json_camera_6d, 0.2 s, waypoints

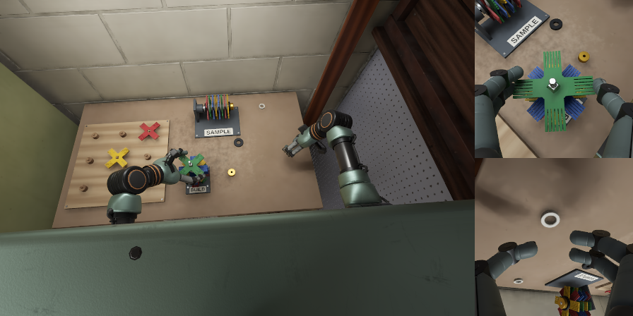R 213 -50 872, -36 25 90, -62 66 -43, 35, tips 0 -27 129, 12 25 131, -12 25 131. L -157 22 731, 46 -15 88, 68 69 -24, 91, tips 0 57 146, 12 -45 147, -12 -56 146. Base. Head -4 66. Camera 809, 0 -41 -91
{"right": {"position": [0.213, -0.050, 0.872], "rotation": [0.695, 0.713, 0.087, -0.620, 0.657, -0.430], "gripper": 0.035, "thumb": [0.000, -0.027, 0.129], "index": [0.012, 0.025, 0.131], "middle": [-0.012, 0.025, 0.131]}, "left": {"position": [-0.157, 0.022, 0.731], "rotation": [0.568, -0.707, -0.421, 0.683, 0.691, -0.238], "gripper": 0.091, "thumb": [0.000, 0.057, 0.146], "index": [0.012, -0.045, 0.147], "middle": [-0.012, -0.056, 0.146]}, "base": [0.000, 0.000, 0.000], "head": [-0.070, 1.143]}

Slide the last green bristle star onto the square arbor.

{"right": {"position": [0.210, -0.045, 0.888], "rotation": [0.695, 0.714, 0.087, -0.622, 0.658, -0.424], "gripper": 0.035, "thumb": [0.000, -0.027, 0.129], "index": [0.012, 0.026, 0.131], "middle": [-0.012, 0.025, 0.131]}, "left": {"position": [-0.156, 0.030, 0.744], "rotation": [0.568, -0.707, -0.421, 0.684, 0.690, -0.236], "gripper": 0.076, "thumb": [0.000, 0.049, 0.147], "index": [0.012, -0.045, 0.147], "middle": [-0.012, -0.044, 0.147]}, "base": [0.000, 0.000, 0.000], "head": [-0.067, 1.143]}
